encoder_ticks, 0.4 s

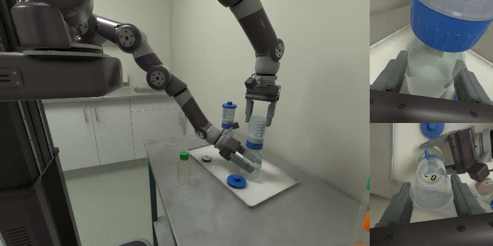R joints -5 60 18 54 0 48 -26, 582 -143 224, -1 -1 -100, -52 86 0, 58. L joints -25 104 26 16 140 35 23, 583 -145 52, 59 -68 -44, -76 -65 0, 70. Torso joints 903. Base. Camera 144 -584 406, 33 88 -33, 94 -35 1
1989,2729,2257,2663,2043,2597,1757,58,1764,3237,2344,2229,3642,2449,2311,70,903,0,0,2048

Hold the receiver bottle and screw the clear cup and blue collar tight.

1990,2728,2262,2665,2043,2587,2332,49,1764,3239,2341,2229,3641,2448,2314,58,903,0,0,2048
